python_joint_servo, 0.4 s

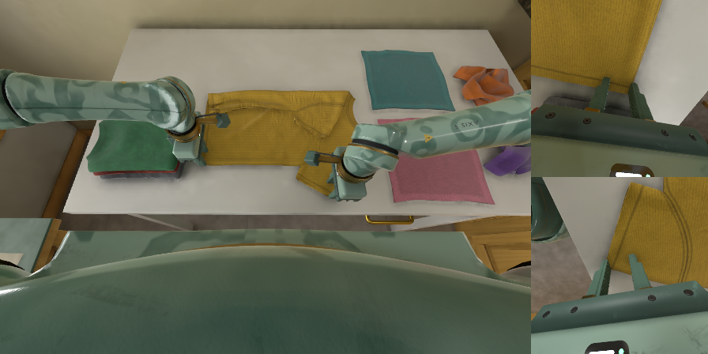R joints 87 47 -113 136 -146 89 -21, 305 -175 800, -1 1 -100, 100 0 -1, 31. L joints 85 44 -103 118 95 -89 14, 398 175 800, 1 0 -100, -100 1 -1, 32. Torso joints 283. Base. Head 0 69. Camera 145 0 1291, 36 0 -93, 0 -100 0
right.servo_j([1.518, 0.818, -1.979, 2.373, -2.551, 1.545, -0.365])
right.gripper.move(0.031)
left.servo_j([1.485, 0.772, -1.803, 2.068, 1.656, -1.557, 0.250])
left.gripper.move(0.032)
torso.move(0.283)
base.move(0.000, 0.000, 0.000)
head.move(0.002, 1.200)

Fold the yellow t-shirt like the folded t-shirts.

right.servo_j([1.507, 0.815, -1.984, 2.365, -2.561, 1.538, -0.363])
left.servo_j([1.474, 0.770, -1.805, 2.062, 1.642, -1.551, 0.248])
